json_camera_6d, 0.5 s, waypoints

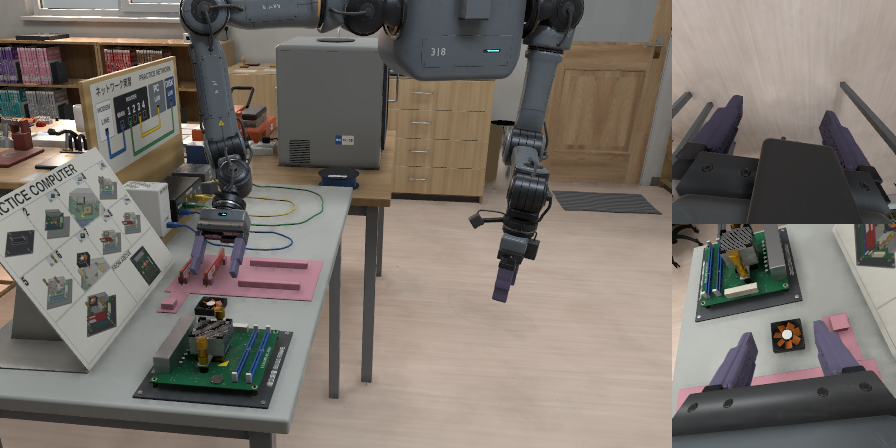R -237 86 1149, -11 87 -48, -99 -6 12, 68. L 357 133 1249, -13 94 33, -42 25 -87, 94. Base. Camera 1360, 1 -93 -37
{"right": {"position": [-0.237, 0.086, 1.149], "rotation": [-0.077, -0.491, -0.868, -0.991, -0.059, 0.121], "gripper": 0.068}, "left": {"position": [0.357, 0.133, 1.249], "rotation": [0.899, 0.248, -0.362, -0.420, 0.249, -0.873], "gripper": 0.094}, "base": [0.000, 0.000, 0.000]}

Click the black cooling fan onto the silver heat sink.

{"right": {"position": [-0.242, 0.148, 1.137], "rotation": [-0.074, -0.508, -0.858, -0.991, -0.059, 0.121], "gripper": 0.068}, "left": {"position": [0.357, 0.133, 1.249], "rotation": [0.899, 0.248, -0.362, -0.420, 0.249, -0.873], "gripper": 0.094}, "base": [0.000, 0.000, 0.000]}
